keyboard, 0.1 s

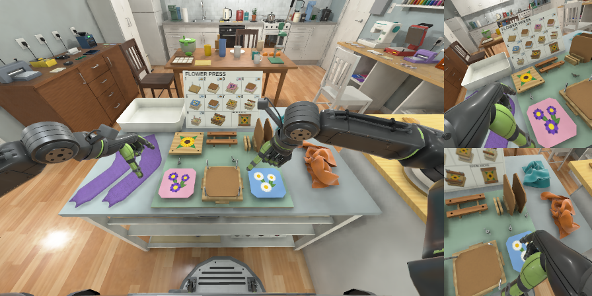R 122 395 310, -51 85 -13, 62 46 64, 71, tips 15 -12 123, 16 105 124, 6 43 75, -10 40 66, -21 39 59. L -250 379 314, 35 94 0, 1 0 -100, 72, tips 15 12 123, 15 -105 124, 6 -44 74, -10 -40 66, -21 -39 60. Base. Head 0 46. Camera 1341, 0 72 70, 100 0 0

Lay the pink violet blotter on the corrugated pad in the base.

R> x4 thumb 0 8 1 index 0 -5 1 L> a1 f8 x3 thumb 0 -5 1 index 0 8 1
